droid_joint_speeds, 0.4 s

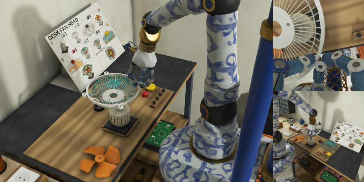R joints 39 1 14 126 15 49 102, 390 -101 201, 16 14 -98, -71 -67 -21, 13, tips 0 -13 146, 14 7 146, -13 8 145. Torso joints 558. Base. Camera -107 801 960, 39 -69 -61, -88 -47 -4

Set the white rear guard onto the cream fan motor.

[0.05, 0.13, -0.07, 0.14, 0.06, -0.24, -0.21, 0.89, 0.000, 0.000, 0.000, 0.000, 0.000, 0.000, 0.000, 0.000, 0.000, 0.000, 0.000, 0.000, 0.000]
